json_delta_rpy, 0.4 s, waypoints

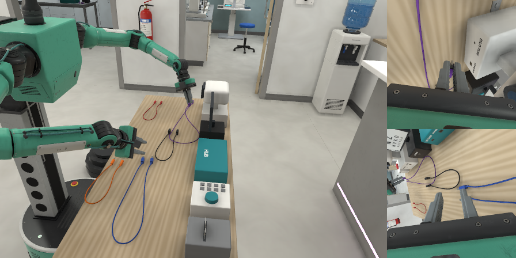R 535 -264 962, 41 64 -64, -1 -70 -71, 32. L 672 285 910, 32 -41 -85, 87 -23 44, 8. Base. Camera 775 -1107 1573, -5 85 -52, 100 8 4

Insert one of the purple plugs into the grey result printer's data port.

{"right": {"position": {"x": 6.7, "y": 2.7, "z": -9.7}}, "left": {"position": {"x": -13.3, "y": -148.6, "z": 1.2}, "rotation": {"roll": -0.6, "pitch": -5.5, "yaw": -21.5}, "grip": 0.00}, "base": {"forward": 0.0, "left": -0.1, "turn_left": 0.0}}
